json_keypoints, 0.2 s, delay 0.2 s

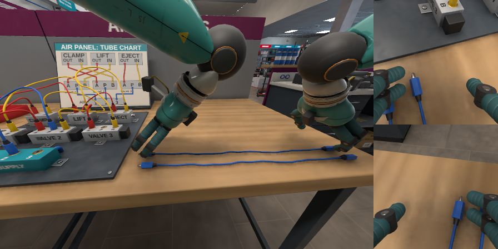R 494 -361 888, 30 -59 -75, -93 -36 -9, 73, tips 0 -45 145, 12 44 147, -12 45 147. L 470 89 889, 24 59 -77, 95 -29 8, 73, tips 0 46 146, 12 -44 147, -12 -44 147. Base. Head 0 26. Camera 200 0 1057, 90 0 -43, 0 -100 0
{"right": {"points": [457.6, -290.4, 977.9, 537.0, -344.1, 892.2, 451.1, -377.7, 883.7], "thumb": [0.0, -45.3, 145.3], "index": [11.5, 44.5, 146.7], "middle": [-11.5, 44.6, 146.9]}, "left": {"points": [440.3, 18.3, 981.6, 514.0, 76.1, 893.4, 425.4, 102.6, 885.5], "thumb": [0.0, 45.8, 145.7], "index": [11.5, -44.1, 146.8], "middle": [-11.5, -44.1, 146.6]}, "base": [0.0, 0.0, 0.000], "head": [0.001, 0.449]}

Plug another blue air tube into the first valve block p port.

{"right": {"points": [468.9, -289.8, 965.3, 548.2, -343.3, 879.4, 462.7, -376.9, 871.0], "thumb": [0.0, -45.4, 145.2], "index": [11.5, 44.4, 146.8], "middle": [-11.5, 44.5, 146.9]}, "left": {"points": [451.3, 18.9, 968.1, 525.0, 76.4, 879.8, 436.8, 102.9, 871.8], "thumb": [0.0, 45.7, 145.8], "index": [11.5, -43.9, 147.0], "middle": [-11.5, -44.1, 146.9]}, "base": [0.2, -0.1, 0.000]}
